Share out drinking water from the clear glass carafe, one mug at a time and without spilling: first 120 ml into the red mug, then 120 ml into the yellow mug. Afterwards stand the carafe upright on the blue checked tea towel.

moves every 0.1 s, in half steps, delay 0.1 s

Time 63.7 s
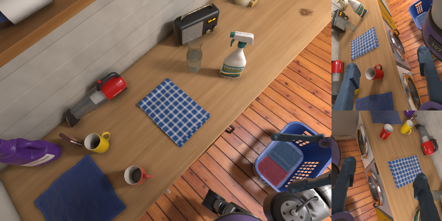C568 R554617262426567499478478595100e642645271 L475632198546560565561531427100e426662119

hold
R499500508501500503500
R499500519502500505500
R497500540506502513500
R494500564509504521500
R491504583509506527500
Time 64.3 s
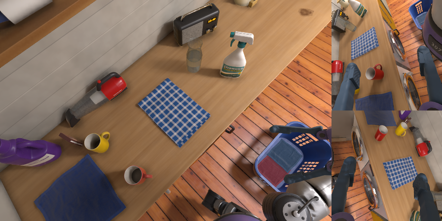C568 R554617268421561501481473594100e641649273 L475632198546560565561531427100e426662119

R487508594510508530500e502566494
R486512597511510532500e508568480
R483516599508510533500e508566475
R479522597507512533500
R477528596505514532500
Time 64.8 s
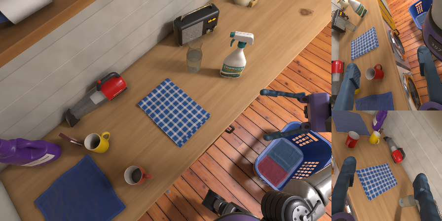C568 R550620294407535511497463593100e641667272 L475632198546560565561531427100e425662119

R475532591502514533500
R474538589500514532500
R471544585497516531500
R470548583495518528500
R469554578494518528500
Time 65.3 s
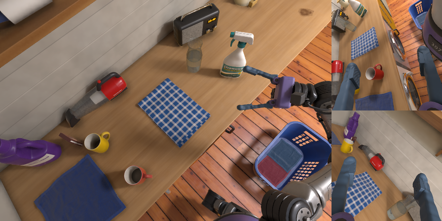C568 R542630319403506523520466592100e641679267 L475632198546560565561531427100e425662119

R466558575490520526500
R465562572487522523500e495512502
R465566568488524521500e494502509
R469560557487522516500
R477548543487518510500
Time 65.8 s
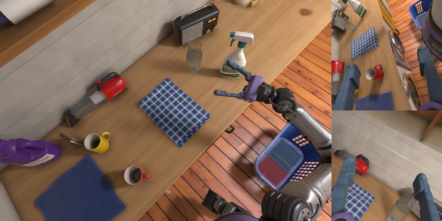C568 R532647339410488542543481588100e638684268 L475632198546560565561531427100e426662119

R482540534489516506500
R482538529491514507500
R480540529491514507500
R479544531489518506500
R479544532487520506500
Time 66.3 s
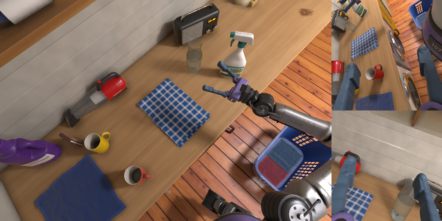C568 R526658348418487555556494582100e640665274 L476632198546560565561531427100e426662119

R477550536485524505500
R476556540484528502500
R477560538482530502500
R478556534483532500500
R481550531482532497500
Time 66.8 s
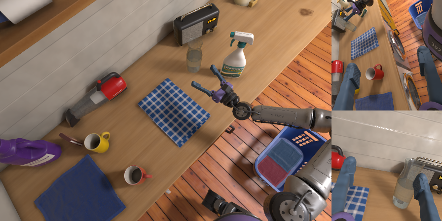C568 R519673358435494575575507566100e629652290 L475632198546560565561531427100e425662119

R484546530483532495500
R487544527485532494500
R490540526485532494500
R491536524486530492500
R493532523487530490500
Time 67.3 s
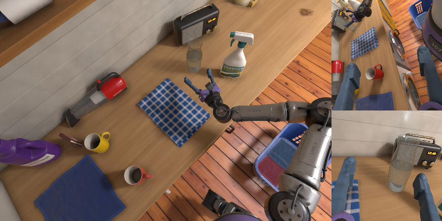C568 R516686366460509591592511539100e614654302 L475632198546560565561531427100e426662119

R496528522487532490500
R496524520487532489500
R499520519489530489500
R502518516491526490500
R502512511493520491500
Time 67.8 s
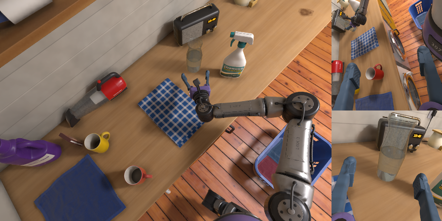C568 R515693371490523597599504510100e599658310 L475632198546560565561531427100e426662119

R500506506496514494500
R499502504
hold
R502500501500500500500
hold
R500500500
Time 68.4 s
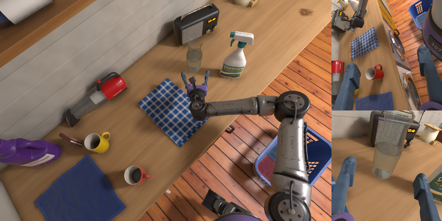C568 R515694373499526597600500501100e593660312 L475632198546560565561531427100e426662119

R500506504
R499512513
R501522530
R503530548
R502532565
